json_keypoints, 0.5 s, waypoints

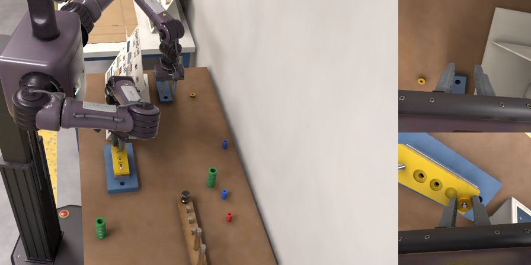R 241 62 78, 0 -1 -100, -80 60 0, 25. L 394 319 151, 0 0 -100, -96 -28 0, 32. Base. Camera 526 -1164 1401, 1 71 -70, 99 8 8
{"right": {"points": [240.9, 62.4, 197.9, 258.5, 48.2, 77.9, 222.7, 75.3, 77.9]}, "left": {"points": [394.1, 319.3, 271.5, 369.0, 311.4, 151.5, 419.4, 326.0, 151.5]}, "base": [0.0, 0.0, 0.000]}

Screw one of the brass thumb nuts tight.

{"right": {"points": [240.1, 61.7, 198.2, 266.8, 75.2, 78.2, 213.3, 48.1, 78.2]}, "left": {"points": [394.1, 319.4, 271.4, 369.1, 311.6, 151.4, 419.5, 326.2, 151.4]}, "base": [0.0, -0.1, 0.000]}
